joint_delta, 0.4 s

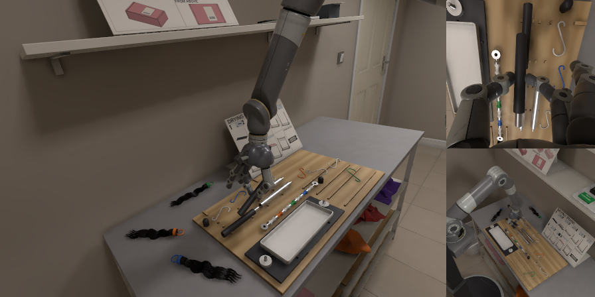R joints 19 57 10 102 -2 24 -5, 594 -54 115, 6 16 -98, 94 -33 0, 15, tips 0 -21 176, 30 96 176, 0 17 177, -30 96 176. Torso joints 990. Base. Camera 314 541 588, 49 -76 -42, -86 -49 -12

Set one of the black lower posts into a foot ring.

R266420316608235544837486t500515494i500500500m500480491r500499500 B500500500
